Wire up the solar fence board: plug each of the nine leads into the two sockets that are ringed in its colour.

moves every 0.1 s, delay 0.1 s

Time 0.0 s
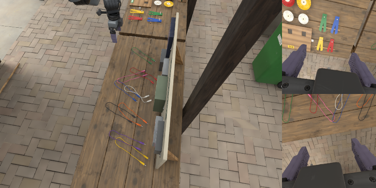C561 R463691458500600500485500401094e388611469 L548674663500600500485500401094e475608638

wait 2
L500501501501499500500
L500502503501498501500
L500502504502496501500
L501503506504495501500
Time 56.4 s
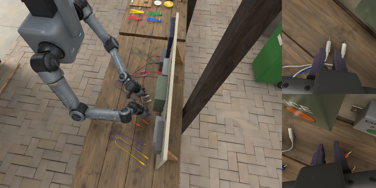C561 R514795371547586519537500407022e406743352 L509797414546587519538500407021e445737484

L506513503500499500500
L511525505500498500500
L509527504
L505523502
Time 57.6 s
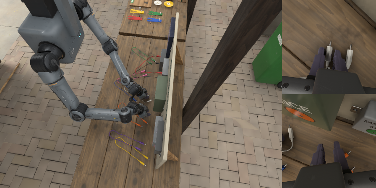C561 R514794371547587518537500407022e406743352 L513811416546587520539500408015e443735478

hold
hold
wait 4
L499500500
hold
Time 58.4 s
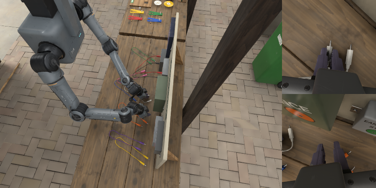C561 R514794371547586518537500407022e406743352 L513811416546587520539500408011e443735478

hold
hold
L497489501
L492478504
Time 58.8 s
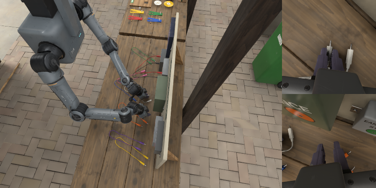C561 R514794371547587518537500407022e406743352 L512807416546587519539500408011e443736479

L484478514
R500501503 L476483524
R497502514 L470488530
R494502527 L468491532
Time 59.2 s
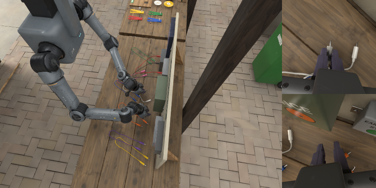C561 R514795373547586518537500407022e406744353 L502800424546587519539500408011e442742496

R494503537500499500500 L468492532
R497504543 L469492532
R500503545500499500500 L472491534
R501503543 L477490535e498500540
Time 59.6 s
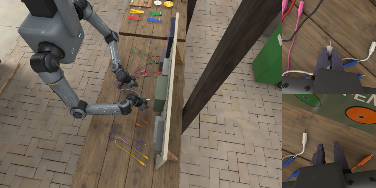C561 R512796391546587519538500408022e405747360 L489796439546587519539500408011e442743515

R501502535 L491491530e496499532
R501502525 L504493522
R502500512 L506496511
hold
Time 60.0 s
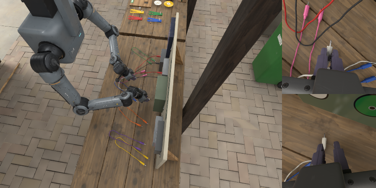C561 R513797403546587519538500408022e406748364 L488793449546587520539500408011e441743525

hold
hold
R500506504500505500500
R501512508500511500500
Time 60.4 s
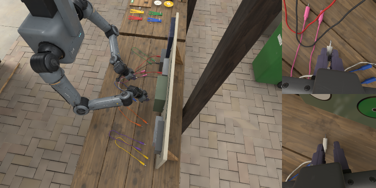C561 R513799404547587516533500406022e406748365 L488793449546587520539500408011e441743525

R500517511500515500500
R501519510500515500500
R501521506500509500500
R502520502500503500500
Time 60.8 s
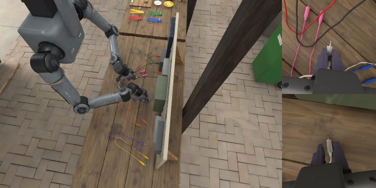C561 R513806408549587509517500401022e405749367 L487793449546587520539500408011e441743525

R501515499500501500500
R501509500
R500504500
hold
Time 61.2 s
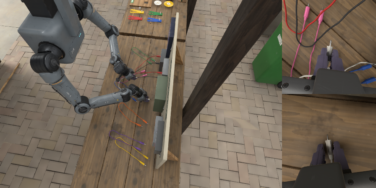C561 R514811408549587508516500401022e406749367 L488793449546587520539500408011e441743525

hold
R500500500500500500478
hold
hold
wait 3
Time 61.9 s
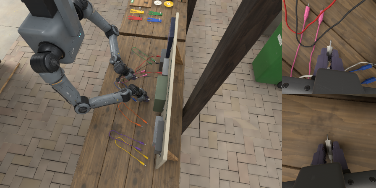C561 R514811408549587508516500401012e406749367 L488793449546587520539500408011e441743525

hold
hold
R497487500 L511494500500505500500
R494473498500501500500 L521488501500511500500
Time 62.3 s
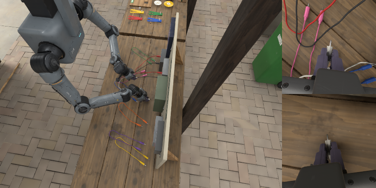C561 R513807408549587508516500401012e405749366 L491791449547587517534500406011e441743525

R491464493500505500500 L527485501499514500500
R488460487500509500500 L529483500500516500500
R486458483500511500500 L530482500500517500500
R486458481500511501500 L531482500500517500500
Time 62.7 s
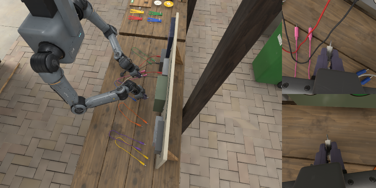C561 R507789401550587502503500400012e399751368 L504784449549587505510500401011e435746526

R485458482500512501500 L530482501500517499500
R485459482500512500500 L529483502500516499500
R488465484499510500500 L524486501500513500500
R492474488499508501500 L518489500500510500500
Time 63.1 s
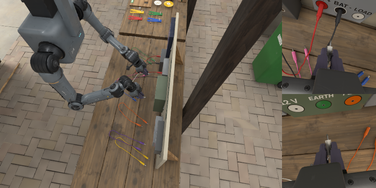C561 R502774395550587494488500401012e394754376 L514778450549587494489500401011e429750519

R496486494 L510494500
R498496499500501500500 L504498501500502499500
hold
L499500500500500500500
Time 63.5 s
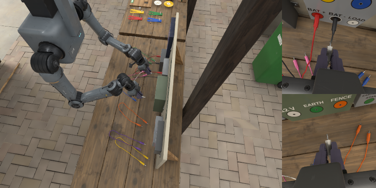C561 R500770393549587492485500401012e394754378 L517776450549587492484500401011e428750517

R501500500
hold
hold
hold
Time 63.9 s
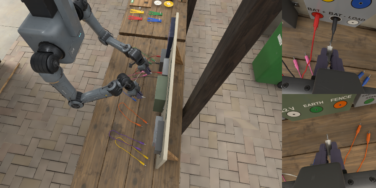C561 R501770393549587492485500401012e394754378 L517776450549587492484500401011e428750517

hold
hold
hold
hold
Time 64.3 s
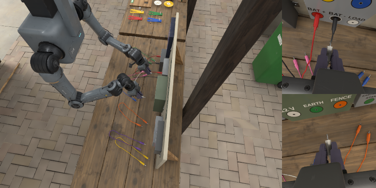C561 R501770393549587492485500401012e394754378 L517776450549587492484500401011e428750517

hold
hold
R501500501
hold
R500500500
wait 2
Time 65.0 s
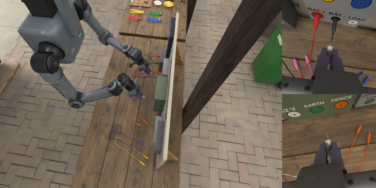C561 R501770393549587492485500401012e394754378 L517776450549587492484500401011e428750517

L493508490
L486516479
L488520472
L496521470
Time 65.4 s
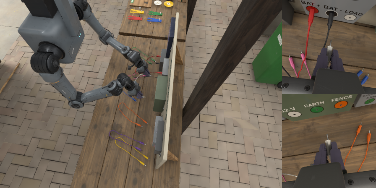C561 R501770393549587492485500401012e394754378 L513781444549587492484500401011e431749517

L514513476
L530505485
L533501492
L527501495500500500500
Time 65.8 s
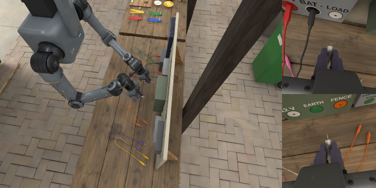C561 R501770393549587492485500401012e394754378 L521786435549587492484500401011e437746507

L519500496
L514499498
L510499499
L508500499
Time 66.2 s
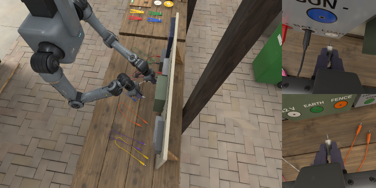C561 R501770393549587492485500401012e394754378 L529786433549587492485500401011e441744503

L508499499
L508499499
hold
hold
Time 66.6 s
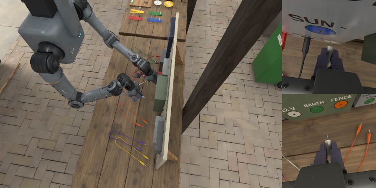C561 R501770393549587492485500401012e394754378 L532786433549587492485500401011e442743502

hold
L506498499500500499500
L511497498500500498500
L512496498499500498500
L513495498499500497500
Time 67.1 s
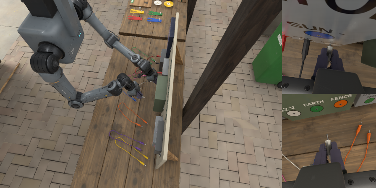C561 R500770394549587492485500401012e394754378 L533786433549587493485501401011e443742501

L514495497
L513495497
L512494498
hold
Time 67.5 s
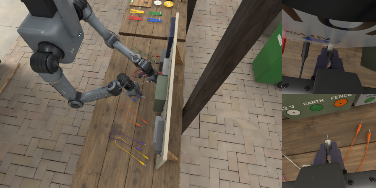C561 R500771394549587492485500401012e394754378 L534786433549587493485501401011e444741500

hold
hold
L507497498
L503499499499500499500
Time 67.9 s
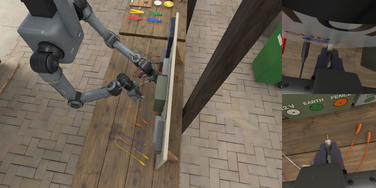C561 R500770394549587492485500401012e394754378 L534786433549587493485501401011e444742500

L500500500
L499500500
L498500500
hold
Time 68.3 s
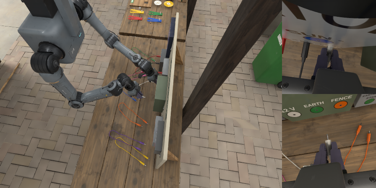C561 R501770393549587492485500401012e394754378 L534786433550587492485500401011e443742501

hold
L499500500500500501510
L500500499
L500500499500500500500
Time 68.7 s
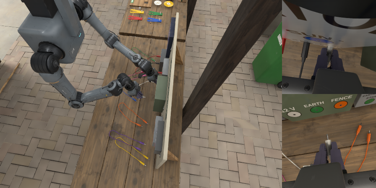C561 R501770393549587492485500401012e394754378 L534786433549587492485500401011e443742500

R501500501 L499499500
R508502511 L493491502
R516505522 L485483507
R522506530 L481482520
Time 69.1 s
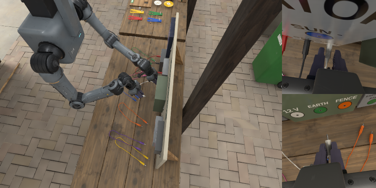C561 R504771398549587492485500401012e399753375 L531782434549587492485500401021e441744503

R523507531 L479486532
R522506525 L479490539
R521504516 L480492540
R518501507 L484494533
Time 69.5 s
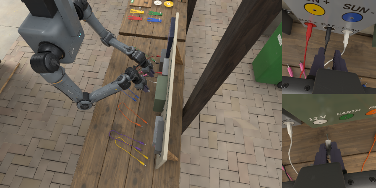C561 R514774409549587492484500401012e411749374 L522777450549587492485500401021e430749514

R514499502 L488495524
R511499499 L494498513
R509499498 L498500504
R508499498
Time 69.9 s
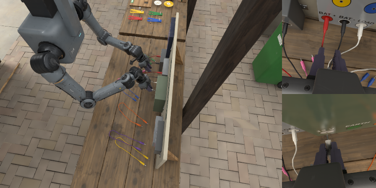C561 R520774409549587492485500401012e415747375 L518775456549587492485500401021e425751518

R507499498
R505499499
hold
hold
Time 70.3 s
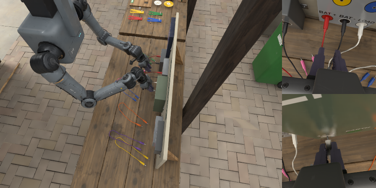C561 R521774409548587492485500401012e416747376 L518776456549587492485500401021e425751518

hold
hold
hold
R506498499500500498500
R510497498
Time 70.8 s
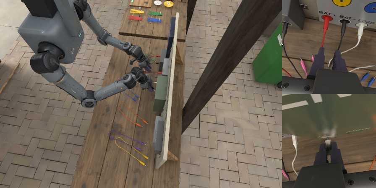C561 R522774409549587492485500401012e417746376 L518776456549587492485500401021e425751518

R512496498500500497500
R514495498
R515494497
R514494498
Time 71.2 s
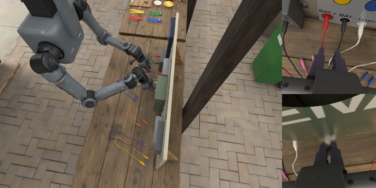C561 R523774409548587492485500401012e419746376 L518776456549587492485500401021e425751518

R513494498
hold
hold
R508496499500500497500
R503499499501500498500
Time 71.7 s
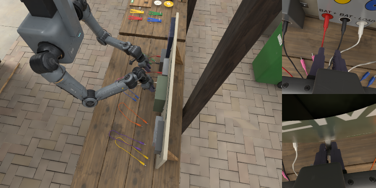C561 R523774409548587492485500401012e419746377 L518776456549587492485500401021e425751518

R500499500
R499500500500500499500
hold
hold
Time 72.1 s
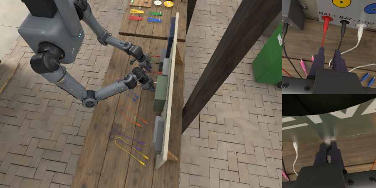C561 R523774409549587493485500401012e417746376 L519775456549587492485500401021e425751518

L500500500
R499500500500500500510
hold
R500500500
hold
R499498500 L498501499500501500500
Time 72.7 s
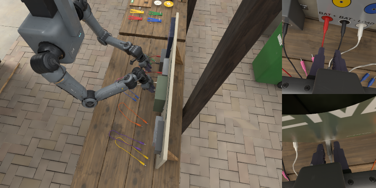C561 R523774408549587493485500401022e417746376 L518775456549587492485500401021e425751518

R492490501 L488506496500505500500
R483484503 L476511493500511500500
R469489504500502500500 L467516491500515500500
R459497504500503500500 L464518488500516500500
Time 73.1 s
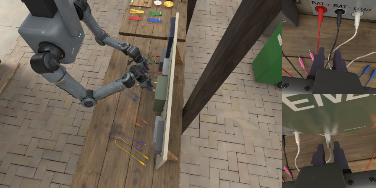C561 R516769410549587493484501401022e412749378 L509780453548587485470500404021e416753519

R457508501499507500500 L463518487500516500500
R460516498499511500500 L462517488500517500500
R471522493500514500500 L463517489500517500500
R481525491500516500500 L463517489500516500500e475501507
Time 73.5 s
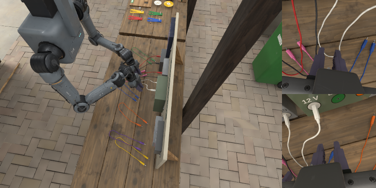C561 R498776408547587483466500406022e403749365 L490789447542587473445500417021e403755521

R491525489500517500500 L469515491500514500500e482500507
R497525489501517500500 L478511493500511500500e487500504
R499525488501516500500 L488506496e492500500
R498524488500516501500 Le497500499
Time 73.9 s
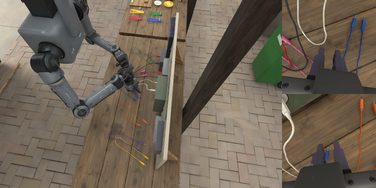C561 R496786404542587473446501416022e406746358 L482793445538587468434501425021e397755524

R498519490500513500500
R499514494500509500500
R499508496500505500500
hold
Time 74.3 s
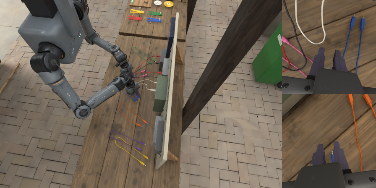C561 R495793400537587467433500425022e408745357 L482793445538587468434500424021e397755524

hold
hold
B497497500
B488490500
B476482500
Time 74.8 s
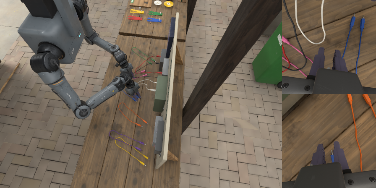C561 R492792399538587467433501425022e405745356 L480792443538587468435501424021e394755522

L495501497499501501500 B466474500
B460468500
L499501499500500500500 B457466501
B459468501
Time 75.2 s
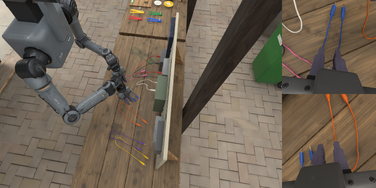C561 R472793387537587467434500425022e387745345 L459793431537587467434499425021e375755510

B466473500
B476481500
B488491500
hold
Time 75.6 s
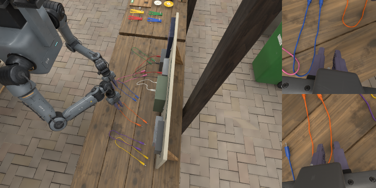C561 R461793381537587467434500425022e374745338 L448793425537587467434499425021e363755504

hold
hold
hold
hold
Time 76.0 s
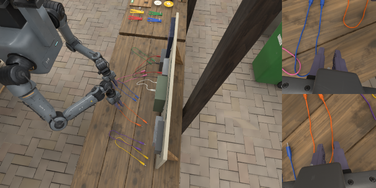C561 R462793382538587467434500425022e375745339 L449793426537587467434500425021e363755504

hold
R502500500 L503500500
R508502497 L517502496
R514503494500501500500 L534504493
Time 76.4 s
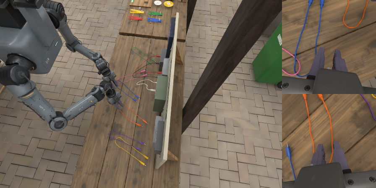C561 R463793381537587467434500425022e375745339 L452793425537587467434500425021e365756501

R517503493 L547504490
R514502496500501500500 L551504489500501500500
R507502498 L552505490
R502501499 L551505491
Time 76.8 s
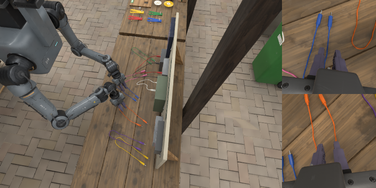C561 R469794379537587467432500426022e378745341 L477796420537587467433499425021e381755489

L543504492
L532503494
L517502497
hold
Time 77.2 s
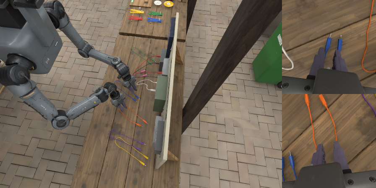C561 R469794379537587467432500426022e378745341 L489797418537587467433499425021e393751484

hold
hold
hold
hold
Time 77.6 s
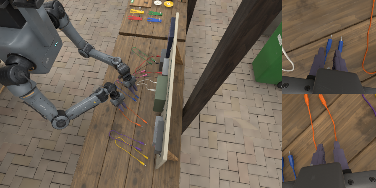C561 R469794379537587467432500426022e378745341 L489797418537587467434500425021e393751484

L506509495500504500500
L511518490500508500500
L511520490500506499500
L506520493500503499500
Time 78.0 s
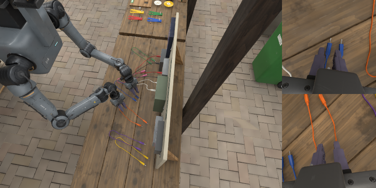C561 R469794379537587466432500426022e378745341 L492804415535587464428500431021e399749483

L502520497500502500500
L501516499
L501510499
L500505500
